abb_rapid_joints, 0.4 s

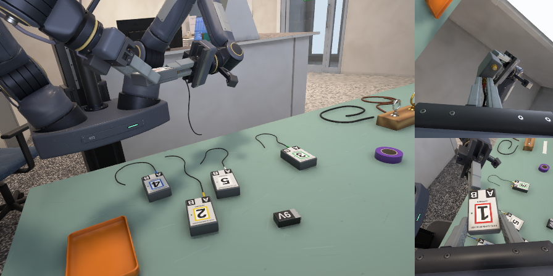R joints -6 37 8 79 26 69 82, 504 2 279, -16 73 -66, 98 21 0, 54. L joints 20 33 6 109 74 73 156, 470 85 273, 20 -98 0, 49 10 86, 7. Torso joints 502. Camera 1022 -207 362, -76 52 -40, 59 80 -9
T_ROB_R: MoveAbsJ [-5.9,37.5,7.9,78.8,25.8,69.5,81.8], vmax, fine, tool0;
T_ROB_R: g_MoveTo 54.4;
T_ROB_L: MoveAbsJ [19.5,33.1,6.1,109.5,74.1,73.2,155.6], vmax, fine, tool0;
T_ROB_L: g_MoveTo 7.4;
Set_torso [502.1];

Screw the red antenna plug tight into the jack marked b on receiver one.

T_ROB_R: g_MoveTo 44.7;
T_ROB_L: MoveAbsJ [22.1,33.4,9.3,109.5,73.0,71.7,111.7], vmax, fine, tool0;
T_ROB_L: g_MoveTo 0.0;
